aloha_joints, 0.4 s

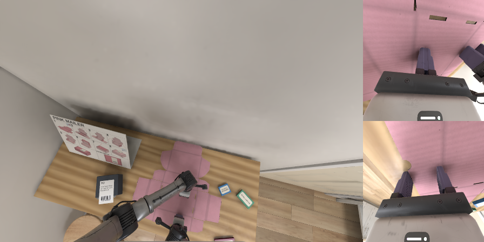R joints -34 -3 -44 77 -36 -55 -18, -5 21 16, 9 -2 -100, 97 -23 9, 56. L joints 3 2 -63 66 19 -80 -46, 153 -16 15, -34 8 -94, -91 22 34, 0. Torso joints 734. Base. Head 0 69. Camera 215 0 977, 36 0 -93, 0 -100 0
[0.056, 0.033, -1.107, 1.158, 0.335, -1.398, -0.805, 0.00, -0.599, -0.047, -0.762, 1.346, -0.636, -0.952, -0.313, 0.60, 0.734, 0.000, 0.000, 0.000, 0.000, 1.200]

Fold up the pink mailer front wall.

[0.057, 0.027, -1.108, 1.132, 0.334, -1.377, -0.810, 0.00, -0.599, -0.040, -0.758, 1.385, -0.641, -0.972, -0.325, 0.59, 0.733, 0.000, 0.000, 0.000, -0.002, 1.200]
